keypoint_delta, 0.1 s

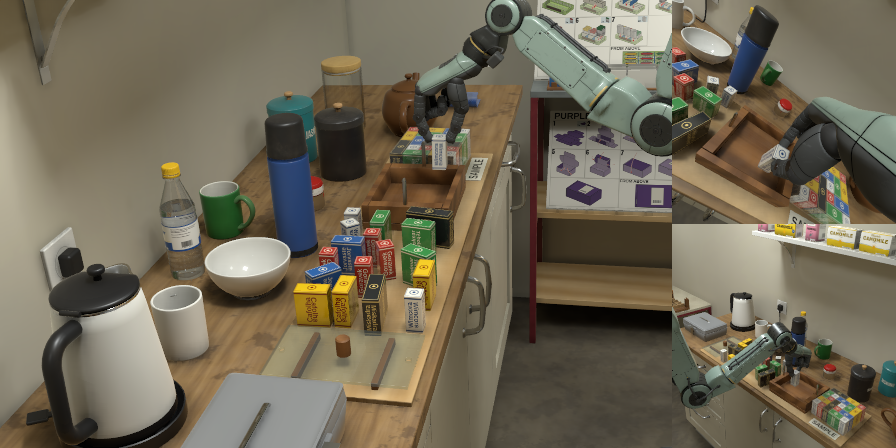R 149 613 1686, -4 100 0, -96 -4 26, 11, tips 19 35 149, 21 76 150, 8 54 76, -14 51 67. Camera 776, -4 42 91, 100 9 0

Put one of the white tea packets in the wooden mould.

R514509539490499504512500498t501507498i501493498m500499500r500500500
